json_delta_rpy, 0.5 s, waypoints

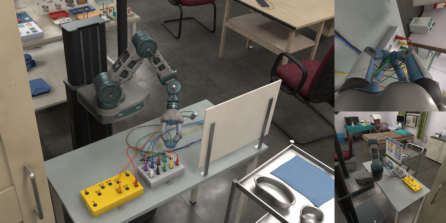R 506 35 82, 57 -51 -64, -14 -83 54, 7, tips 0 -16 157, 11 0 156, 0 11 156, -16 0 157. Base. Camera 1520 -892 1289, -60 53 -60, 63 77 5

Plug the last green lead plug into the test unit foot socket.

{"arm": {"position": {"x": -6.1, "y": -6.4, "z": 14.3}, "rotation": {"roll": 0.0, "pitch": 1.8, "yaw": -0.1}, "grip": 0.00, "thumb": {"thumb_x": 0.0, "thumb_y": 13.0, "thumb_z": -7.0}, "index": {"index_x": -17.1, "index_y": 0.0, "index_z": -11.1}, "middle": {"middle_x": 0.0, "middle_y": -18.0, "middle_z": -11.1}, "ring": {"ring_x": 20.0, "ring_y": 0.0, "ring_z": -12.0}}, "base": {"forward": 0.1, "left": 0.0, "turn_left": 0.0}}
